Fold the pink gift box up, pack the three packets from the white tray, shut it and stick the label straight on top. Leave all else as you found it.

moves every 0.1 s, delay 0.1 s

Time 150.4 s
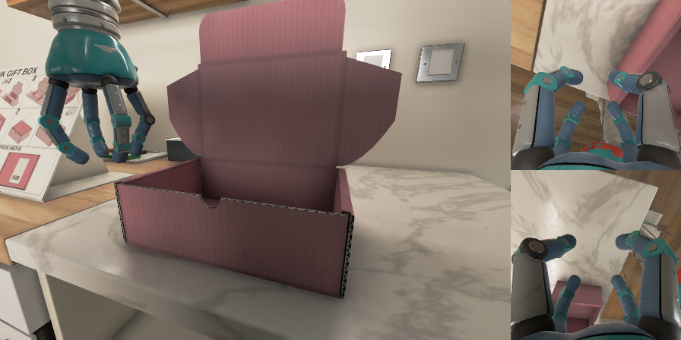C514 R576491284500600499420500440061t500462623i537500623m500537623r463500623e623452231 L454509318500600500564500577044t500528623i528500623m500471623r471500623e383447303 E524514

R499484499e500490500 L499484499e498495502
R499478499501500500500e500486500 L500478499e498493503
R499474499e499484501 L500474499e499492503
R500476500e499483501 L500476500e499490502
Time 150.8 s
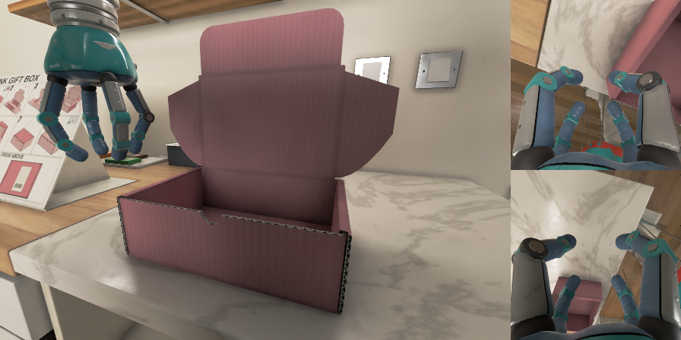C514 R576490284500600500420500440061t500462623i537500623m500537623r463500623e623453231 L454508318500600500564499577044t500528623i528500623m500471623r471500623e383450303 E524514

R500479500e499483500 L500479499e499489502
R500480499e499484500 L500481499e499488502
R499480499e500484500 L499481499e500488502
R499479499e499482500 L499479499e500488502
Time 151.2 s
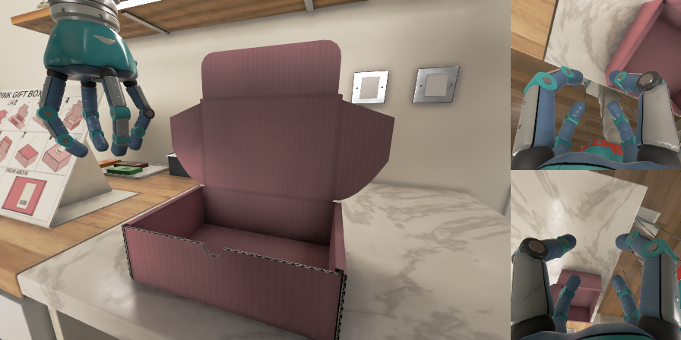C514 R576489284500600500420500440061t500462623i537500623m500537623r463500623e623454232 L454507318500600500564499577044t500528623i528500623m500471623r471500623e383454304 E524514

R500481499e500483500 L500480500e500488502
R500481499e500484501 L500480500e500489503
R500481500e500484501 L500481499e500490503
R499486500e500487501 L500486499e500493503
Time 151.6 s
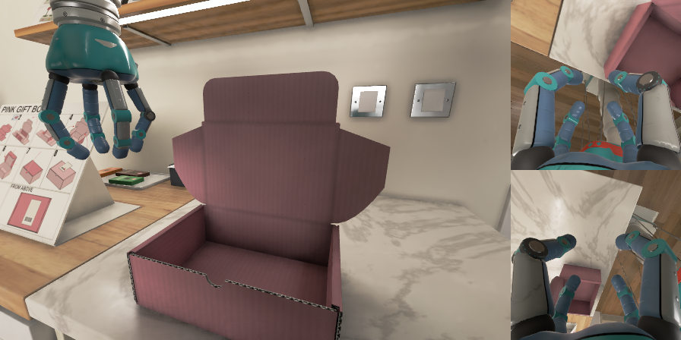C514 R576490284500600500420500440061t500462623i537500623m500537623r463500623e622455232 L454508318500600500564499577044t500528623i528500623m500471623r471500623e382458306 E524514

Le500501503
R500498499
hold
hold
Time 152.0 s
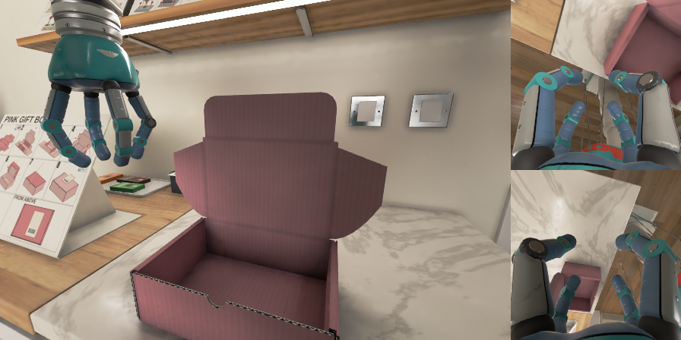C514 R576492284500600500420500440061t500462623i537500623m500537623r463500623e623457232 L454510318500600500564500577044t500528623i528500623m500471623r471500623e383462307 E524514

hold
hold
B492500493
B478500482
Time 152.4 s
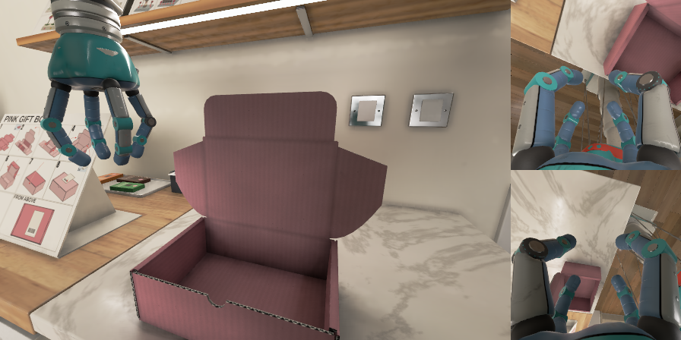C514 R576492284500600500420500440061t500462623i537500623m500537623r463500623e622457231 L454510318500600500564500577044t500528623i528500623m500471623r471500623e382462306 E524514

R498497495500500500500 B470500473
R498496493 B471499473
B482498479
B493498485
